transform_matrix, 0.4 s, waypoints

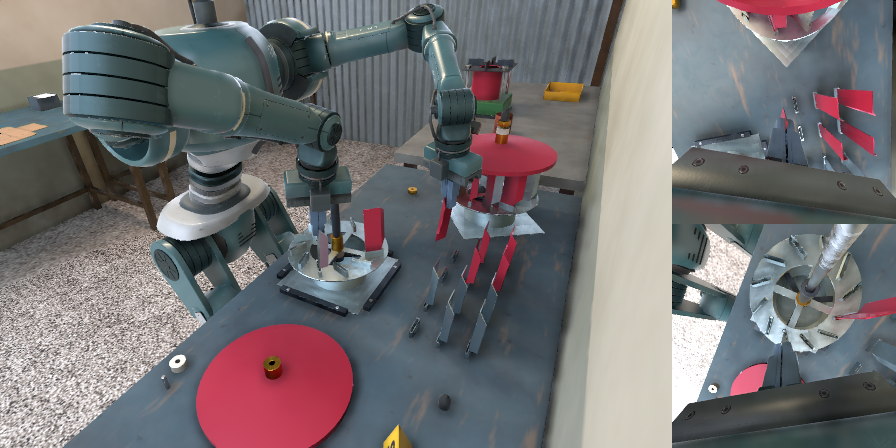R 292 -78 166, -17 12 -98, 77 64 -5, 0. L 470 158 146, 0 15 -99, 90 -43 -7, 0. Base. Camera 663 -596 561, -46 72 -52, 86 51 -6
right matrix: -0.620 0.767 -0.166 0.292 0.759 0.640 0.122 -0.078 0.200 -0.051 -0.979 0.166; gripper: 0.000
left matrix: 0.434 0.901 -0.001 0.470 0.891 -0.429 0.149 0.158 0.134 -0.066 -0.989 0.146; gripper: 0.000
base: 0.000 0.000 0.000

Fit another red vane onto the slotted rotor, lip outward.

right matrix: -0.525 0.835 -0.162 0.282 0.826 0.546 0.141 -0.078 0.207 -0.060 -0.977 0.164; gripper: 0.013
left matrix: 0.939 0.344 0.010 0.426 0.343 -0.938 0.039 0.151 0.022 -0.033 -0.999 0.160
